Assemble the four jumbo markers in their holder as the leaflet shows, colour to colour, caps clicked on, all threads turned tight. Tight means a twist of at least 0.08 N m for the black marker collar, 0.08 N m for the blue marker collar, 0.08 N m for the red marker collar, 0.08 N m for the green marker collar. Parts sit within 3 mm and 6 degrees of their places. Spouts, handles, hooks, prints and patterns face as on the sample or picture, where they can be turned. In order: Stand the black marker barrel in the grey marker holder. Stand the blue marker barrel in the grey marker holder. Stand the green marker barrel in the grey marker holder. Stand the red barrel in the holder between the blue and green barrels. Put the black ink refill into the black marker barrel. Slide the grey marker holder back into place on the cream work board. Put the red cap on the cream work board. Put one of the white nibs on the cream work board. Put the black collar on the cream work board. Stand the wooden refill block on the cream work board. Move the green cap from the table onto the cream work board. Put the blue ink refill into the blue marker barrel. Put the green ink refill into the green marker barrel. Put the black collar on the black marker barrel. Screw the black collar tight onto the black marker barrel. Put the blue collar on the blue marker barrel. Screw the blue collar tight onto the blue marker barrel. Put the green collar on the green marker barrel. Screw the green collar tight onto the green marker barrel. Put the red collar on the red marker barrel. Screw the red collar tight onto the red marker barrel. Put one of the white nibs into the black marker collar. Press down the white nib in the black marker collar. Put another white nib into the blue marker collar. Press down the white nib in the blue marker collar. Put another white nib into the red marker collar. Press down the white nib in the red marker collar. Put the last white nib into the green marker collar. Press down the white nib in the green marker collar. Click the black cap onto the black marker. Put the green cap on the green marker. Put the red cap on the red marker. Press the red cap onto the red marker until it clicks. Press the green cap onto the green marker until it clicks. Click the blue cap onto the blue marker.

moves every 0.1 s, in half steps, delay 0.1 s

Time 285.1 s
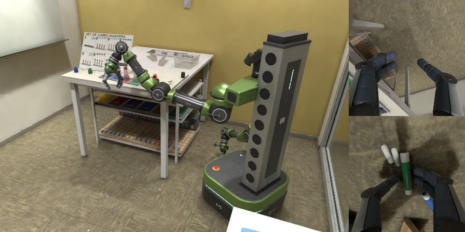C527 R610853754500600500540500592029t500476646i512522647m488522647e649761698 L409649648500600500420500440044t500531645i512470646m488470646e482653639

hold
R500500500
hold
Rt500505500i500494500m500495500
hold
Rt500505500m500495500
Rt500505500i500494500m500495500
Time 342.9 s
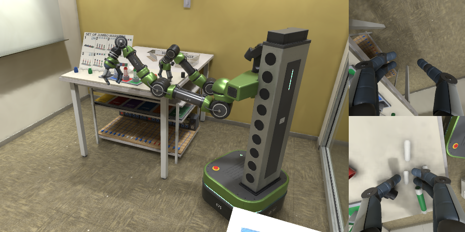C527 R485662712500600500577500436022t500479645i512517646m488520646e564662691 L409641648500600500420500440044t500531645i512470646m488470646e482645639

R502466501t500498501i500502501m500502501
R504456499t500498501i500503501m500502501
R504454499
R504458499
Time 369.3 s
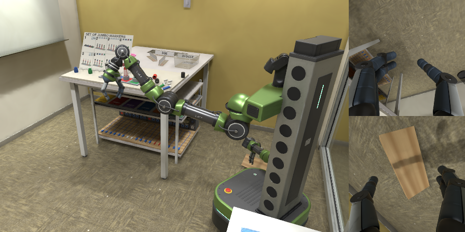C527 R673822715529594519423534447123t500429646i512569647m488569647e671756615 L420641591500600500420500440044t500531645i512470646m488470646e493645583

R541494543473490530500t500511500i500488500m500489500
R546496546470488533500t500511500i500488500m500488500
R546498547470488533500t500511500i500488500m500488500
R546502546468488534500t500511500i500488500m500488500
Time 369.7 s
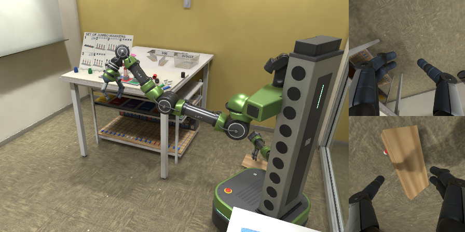C527 R679821720512599506422513439093t500444646i512553647m488555647e669756622 L420641591500600500420500440044t500531645i512470646m488470646e493645583

R543506544468488534500t500511500i500495500m500490500
R540510541468488534500t500504500i500495500m500495500
R535512538470488533500t500504500i500497500m500496500
R532514533470488535500
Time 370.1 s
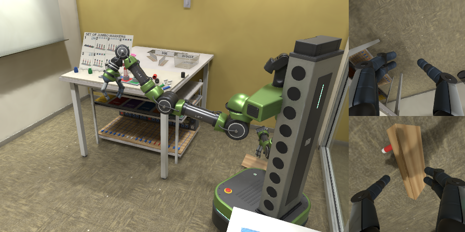C527 R686822727493599488426486434071t500456646i512544647m488543647e670755637 L420641591500600500420500440044t500531645i512470646m488470646e493645583

R526518526468488536500t500506500i500495500m500496500
R520520521468490536500t500501500i500499500m500499500
R514524513470490533500t500505500i500496500m500496500
R508524508471490531500t500499500i500501500m500501500
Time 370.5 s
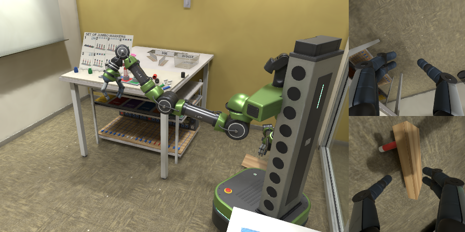C527 R690825731475592469436460434064t500459646i512540647m488540647e675750654 L420641591500600500420500440044t500531645i512470646m488470646e493645583

R502522501476490525500
R499516498482494519500
R499508496489496513500i500501500m500501500
R499504496
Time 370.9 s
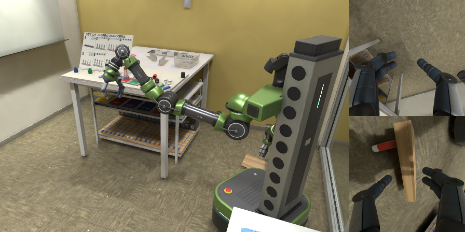C527 R690829732463581455447442438065t500459646i512541647m488541647e681743668 L420641591500600500420500440044t500531645i512470646m488470646e493645583

R499500498
hold
hold
R493512491t500505500i500495500m500495500
R487526483
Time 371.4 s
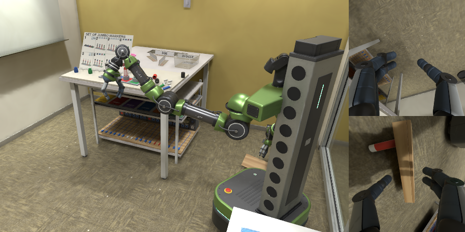C527 R690829731461579453449439439065t500458646i512541647m488541647e682742670 L420641591500600500420500440044t500531645i512470646m488470646e493645583

R480538472i500495500m500495500
R479542468502502499500t500505500i500495500m500495500
R479542468t500502500i500499500m500499500
R482536474t500505499i500496499m500496499
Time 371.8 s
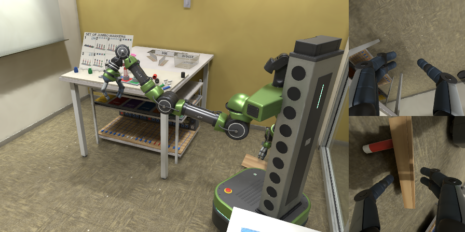C527 R688835728461579453449439439055t500463646i512536647m488536647e681744668 L420641591500600500420500440044t500531645i512470646m488470646e493645583

R487524483t500502500i500499500m500499500
Rt500505499i500496500m500496500
Rt500501500i500499500m500499500
R500500500t500499500i500499500m500499500
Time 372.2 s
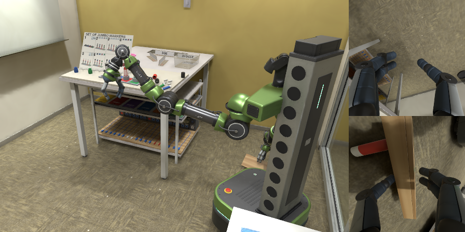C527 R685839725461579454449439439049t500467645i512533646m488533646e680745665 L420641591500600500420500440044t500531645i512470646m488470646e493645583

Rt500498500
hold
Rt500505500i500495500m500495500
Rt500505500
hold
Rt500505500i500495500m500495500
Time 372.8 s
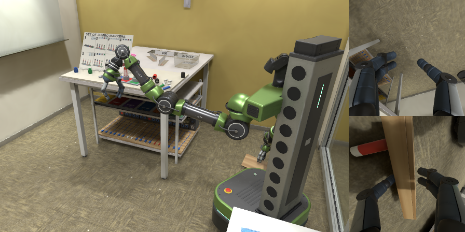C527 R685839725461579454449439439042t500470645i512529646m488529646e680745665 L420641591500600500420500440044t500531645i512470646m488470646e493645583

Rt500505500i500495500m500495500
Rm500495500
Rt500499500i500495500m500495500
Rt500506498i500496499m500496499
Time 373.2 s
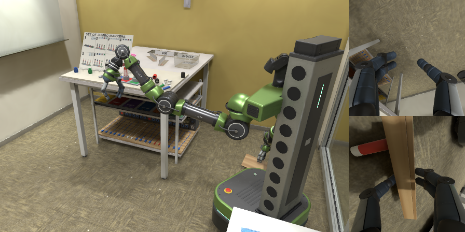C527 R685839725461579454449439439034t500473646i512524647m488524647e680745665 L420641591500600500420500440044t500531645i512470646m488470646e493645583

Rt500521492i500485495m500485495
Rt500533485i500476491m500476491
Rt500536482i500473489m500473489
Rm500473489
hold
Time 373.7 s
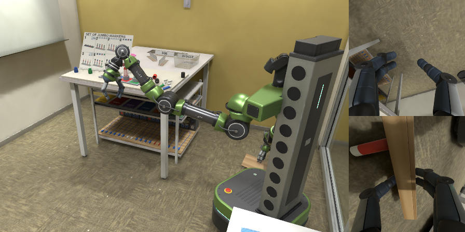C527 R685839725460579454449439439030t500476644i512523646m488523646e680745665 L420641591500600500420500440044t500531645i512470646m488470646e493645583

Rt500533484
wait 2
R502496501505500496500
R503490503511500493500
R505484505517500487500
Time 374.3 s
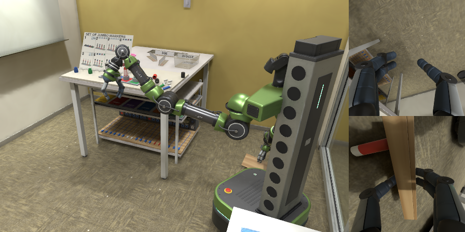C527 R685839725461580455448440439030t500476644i512523646m488523646e679745665 L420641591500600500420500440044t500531645i512470646m488470646e493645583

R506478507522500483500
R507470511527500478500
R507464511530500475500
R509456510532500473500
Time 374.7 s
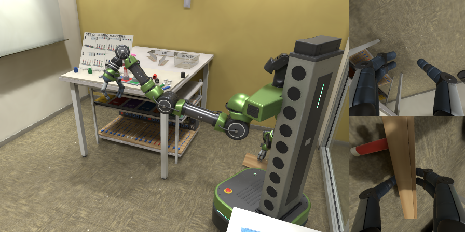C527 R687836726470589465443454432030t500476644i512523646m488523646e676750656 L420641591500600500420500440044t500531645i512470646m488470646e493645583

R509446510534500472500
R511436511534500474500
R509428512536500473500
R512420513536500473500
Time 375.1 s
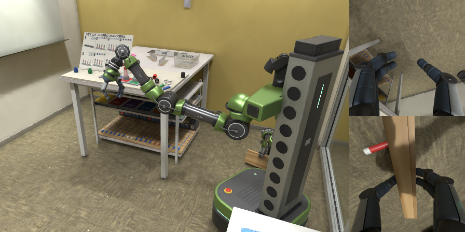C527 R689828728485597483437477426030t500476644i512523646m488523646e672754643 L420641591500600500420500440044t500531645i512470646m488470646e493645583

R512412513536500472500i500472488m500472488
R512406515534500472500
R512404515532500474500
R512410515529500477500
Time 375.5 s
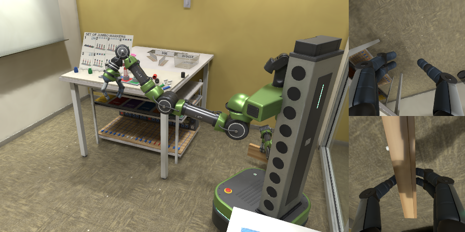C527 R691814731502600503436503424030t500476644i512523646m488523646e670756632 L420641591500600500420500440044t500531645i512470646m488470646e493645583

R512418513526500480500
R509430510520500484500
R508444508515502488500
R505464505510502491500
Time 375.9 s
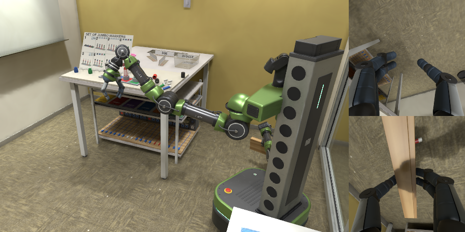C527 R693801734513598517437521425030t500476644i512523646m488523646e669756626 L420641591500600500420500440044t500531645i512470646m488470646e493645583

R503480503505500496500
hold
R500496500
hold
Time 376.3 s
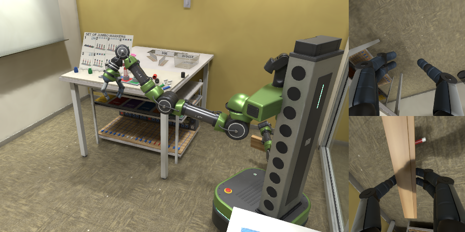C527 R694798734516597519437525426030t500477644i512523646m488523646e669756625 L420641591500600500420500440044t500531645i512470646m488470646e493645583

hold
R490486501502512499500 L489540489501496504500t500509500i500491500m500491500
R479472500506526498500 L475584478500490508500t500517500i500483500m500482500
R466460499513542496500 L462630469501484512500t500524500i500475500m500475500
R461454492520552499500t500532485 L457652466500482516500t500527500i500472500m500472500
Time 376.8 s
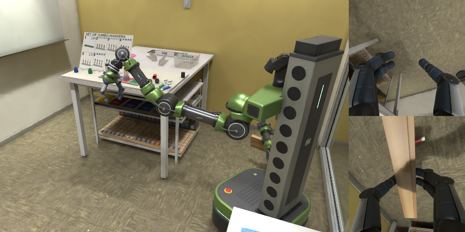C527 R692797734517597519434526430030t500477644i512523646m488523646e669756625 L419646590498600500421499438057t500538645i512464646m488464647e492651582

R457458487530560502500 L460662461501478518500t500528500i500472500m500474500
R455462481537564506500 L464670460500476521500t500522500i500479500m500478500
R455472473541564512500 L470674458500472523500m500487499
R455482465544564517500 L475678461501470525500
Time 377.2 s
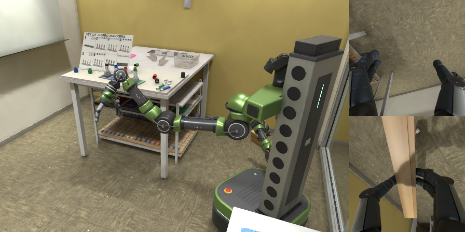C527 R686790733524593526416534458030t500476644i512523646m488523646e668756626 L411672584488599500429492430122t500570646i512431647m488432647e492676579

R453494459544564523500 L486680462503466524500i500499500
R452504453543564530500 L494680464505464526500
R447516450541562536500 L506680467505460528500
R444528447539560543500 L517680470508456529500
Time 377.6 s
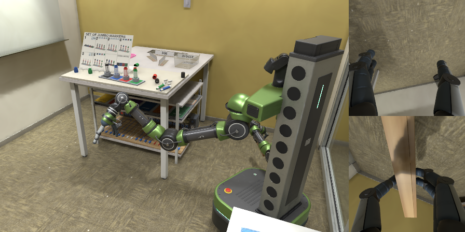C527 R678788727526588540404529499030t500476644i512523646m488523646e669756622 L407702578475597498445484418126t500576646i512426647m488426646e499701576

R438536447534558549500 L529680477510452528500
R431542444529554554500 L541678483512450528500
R424544444523552560500 L554676491513448525500
R419546446519548563500 L564672499517446524500
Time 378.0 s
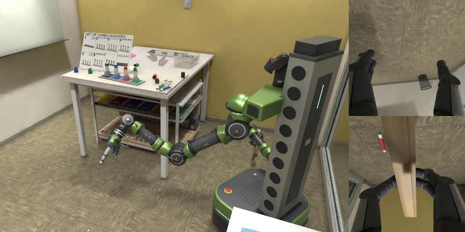C527 R667794719520584550406501535030t500476644i512523646m488523646e671756617 L411732574461592495471483406126t500576646i512426647m488426646e512722573

R411544448514544567500 L575666510520444521500
R407542449508540568500 L584662518524444518500
R401536450505536571500 L591656529527446513500
R399530451499534571500t500532486m500471487 L596652540528448511500
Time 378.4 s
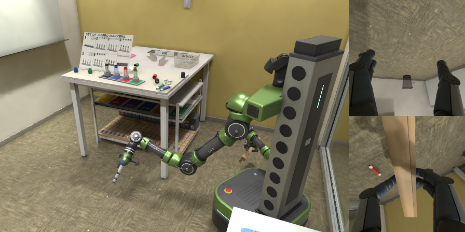C527 R653802710504583556424466556030t500476644i512523646m488523646e674755611 L422760575452587491503492400126t500576646i512426647m488426646e527737572

R395522450495530572500 L601644549531450506500
R395516450490526571500 L603640557532452504500
R394504448486522570500 L607632564535456499500
R396494446479520568500 L609628572536458494500
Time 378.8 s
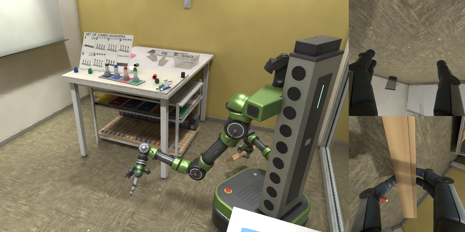C527 R635807703482581556454443568030t500476644i512523646m488523646e677755607 L438784582450586491532509406126t500576646i512426647m488426646e540745571

R400482445471520568500 L612618581539460489500
R404472444465518568500 L614612589538462486500
R410462444458520566500 L615602595538464481500
R419454446452520561500 L617592603540466479500
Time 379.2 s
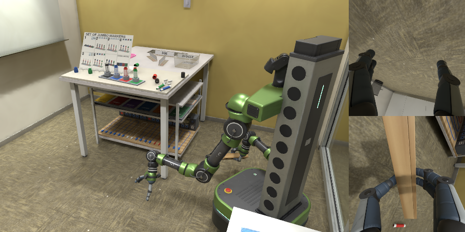C527 R618805693459577549485442580030t500476644i512523646m488523646e678754604 L456805594455589498553525419126t500576646i512426647m488426646e549749571

R429448451445522555500 L620580606539468475500
R441442460439524550500 L624570611540470472500
R454436469435526543500 L625558615539474469500
R464432481431528536500 L628546618538476465500
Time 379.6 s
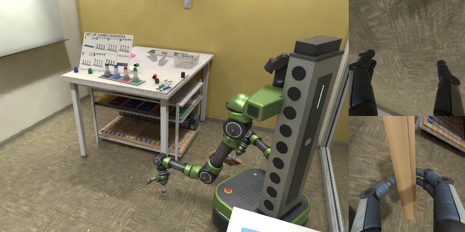C527 R606798685441573533511467594030t500476644i512523646m488523646e677754604 L476820612466594510571532437126t500576646i512426647m488426646e555751571

R474428495429528528500 L629530622537478463500
R483426507427530522500 L633518621536478459500
R492426517426532516500 L633502621533480456500
R499426525427534512500 L632486619531482454500
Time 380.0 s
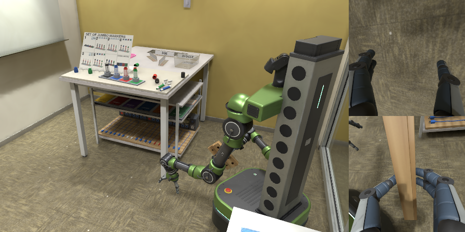C527 R600787682432571515530509595030t500476644i512523646m488523646e673755610 L498827631483595525585527454126t500576646i512426647m488426646e559752572

R505424534425534508500 L632466619528482451500
R509422541427534506500 L631452615526484449500
R511422547426534502500 L630436611521484447500
R514424550428532501500 L627422606517484448500
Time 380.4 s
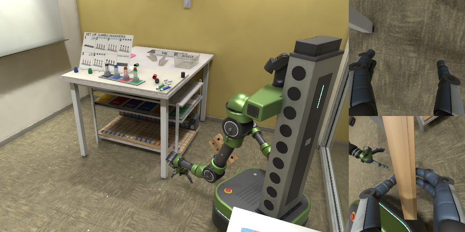C527 R600776687429570498545548575030t500476644i512523646m488523646e670756618 L521823650505592538594509467126t500576646i512426647m488426646e561752575

R516426552429532499500 L621408601512484447500
R518428551434530500500 L618396596506484446500
R520434549439526498500 L614384589500484446500
R518442543448522498500 L608374584494484448500
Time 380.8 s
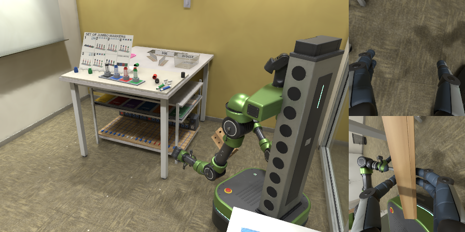C527 R603764695427566484556572541030t500477644i512523646m488523646e668756628 L543810667527585545595482476126t500576646i512426647m488426646e563751578

R512460530465516499500 L604364575488486449500
L600356568482486451500
L596350556475486453500
L594346549467486457500
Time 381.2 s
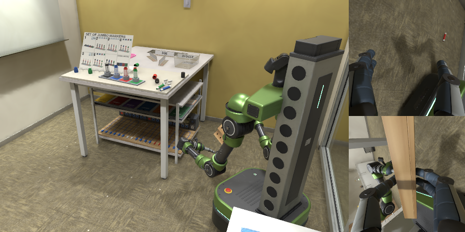C527 R605757701425562476559579517030t500477644i512523646m488523646e667755634 L561789679546578543588455487126t500576646i512426647m488426646e564750584

L591344535462488459500
L585346524457490464500
L577358510458492468500
R501496498498500501500 L567378502462494475500
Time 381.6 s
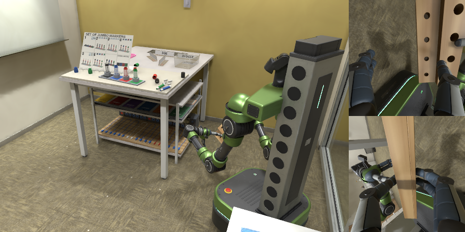C527 R605756701425562476559579517030t500477644i512523646m488523646e667755634 L576764686561573531576435505126t500576646i512426647m488426646e565747590

Rt500531486i500471487m500471486 L545418496472496483500
hold
L508484498
hold
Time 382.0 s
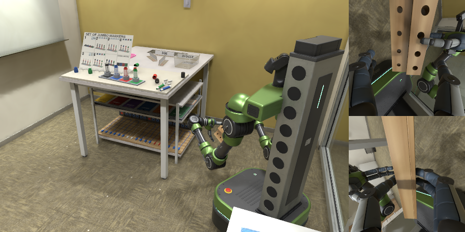C527 R605756700425561476559579516030t500476644i512523646m488523646e667755633 L585748685568571519568430519126t500576646i512426647m488426646e566746594

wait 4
L498500499
hold
hold
hold
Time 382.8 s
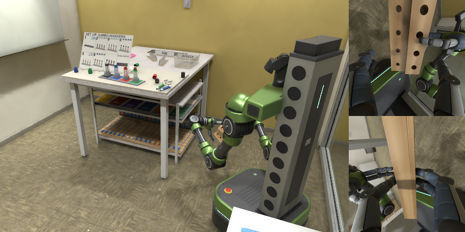C527 R605756700425561476559579516030t500476644i512523646m488523646e667755633 L585748685568571519568429520126t500575646i512426647m488426646e566746594

L511512503
L525526510501500502500
L539540514
L548548518499500502500
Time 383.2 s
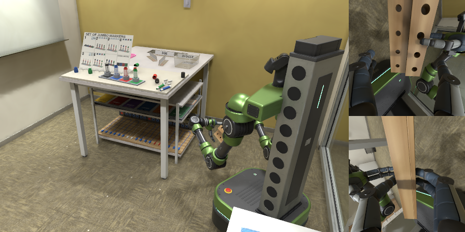C527 R605756700425561476559579516030t500476644i512523646m488523646e667755633 L587750686568571519568430520126t500576646i512426647m488426646e566746594

L553552519499500502500
L551552521
L547546518
L537538515501500502500
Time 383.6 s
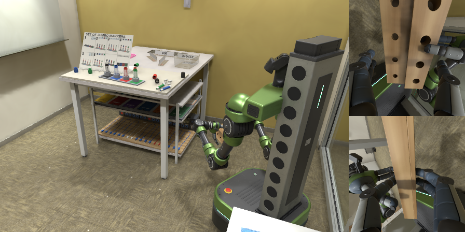C527 R605756700425561476559579516030t500476644i512523646m488523646e667755633 L596759690567572518569430520126t500575646i512426647m488426646e570746594

L525524508
Rt500530487m500470486 L513512503
L504504501501498502500
L500500500
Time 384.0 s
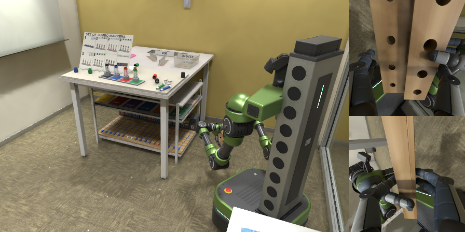C527 R605756700425561476559579516030t500476644i512523646m488523646e667755633 L600763691566572518570431520126t500575646i512426647m488426646e571747594

hold
L499498498500500500500
Lt500495500i500505500m500506500
hold
hold
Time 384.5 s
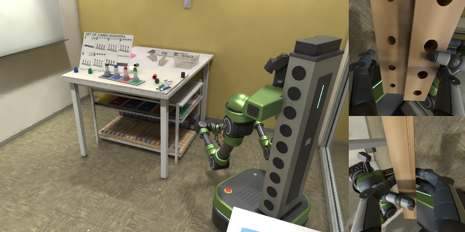C527 R605756700425561476559579516030t500476644i512523646m488523646e667755633 L600763691566573519570431521126t500575646i512427647m488427647e571747594

Lt500496500i500504500m500505500
Lt500496500i500504500m500505500
Lt500496500i500504500m500505500
Lt500502500i500504500m500505500
Li500504500m500505500
